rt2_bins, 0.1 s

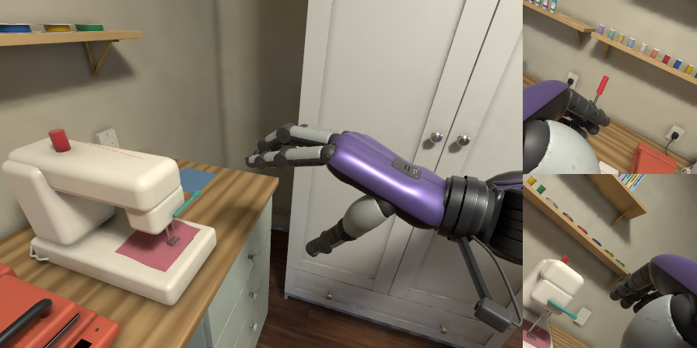R 831 -304 204, 74 -18 -64, 63 -15 76, 168, tips 26 -19 216, 37 183 218, 7 183 220, -22 184 213, -49 178 181. L 844 232 378, 52 -66 -54, -80 -60 -3, 168, tips 26 19 216, 37 -182 218, 7 -183 219, -22 -184 213, -49 -181 180. Camera 746 96 494, 28 -82 -49, -94 -33 1

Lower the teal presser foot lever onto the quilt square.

1 128 128 128 128 128 128 0 128 128 128 128 128 128 128 128 128 128 128 128 128 128 128 128 128 128 128 128 128 0 128 128 128 128 128 128 128 128 128 128 128 128 128 128 128
